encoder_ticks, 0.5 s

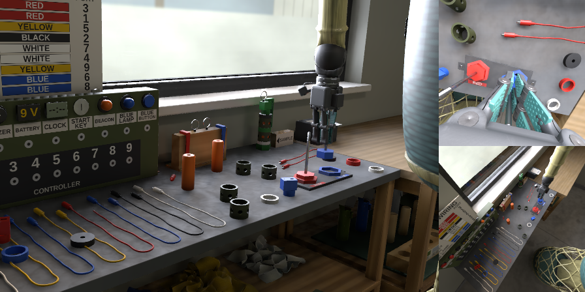R joints 127 18 -26 116 48 -14 -63, 537 -528 115, 0 0 -100, -24 -97 0, 7. Torso joints 844. Base. Camera 5 784 423, 54 -80 -24, -82 -57 5
3489,2255,1756,3370,2600,1893,1328,7,844,0,0,2048

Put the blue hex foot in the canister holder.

3470,2304,1763,3356,2591,1926,1310,0,844,0,0,2048
